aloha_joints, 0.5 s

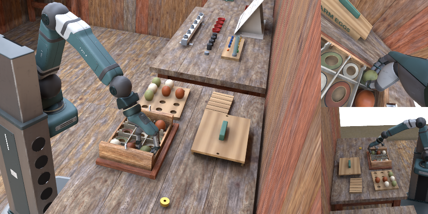R joints 90 13 110 19 -10, 65 -545 56, -10 -3 -99, 13 -99 1, 33, tips 15 22 124, 21 70 125, 4 71 125. Torso joints 469. Base. Camera -700 -1158 858, 68 50 -54, 62 -78 6
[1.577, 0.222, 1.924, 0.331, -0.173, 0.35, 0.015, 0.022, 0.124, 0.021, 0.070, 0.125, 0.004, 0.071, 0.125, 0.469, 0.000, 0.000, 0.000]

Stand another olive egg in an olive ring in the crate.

[1.577, 0.224, 1.925, 0.326, -0.173, 0.40, 0.015, 0.019, 0.124, 0.021, 0.074, 0.126, 0.004, 0.074, 0.125, 0.469, 0.000, 0.000, 0.000]
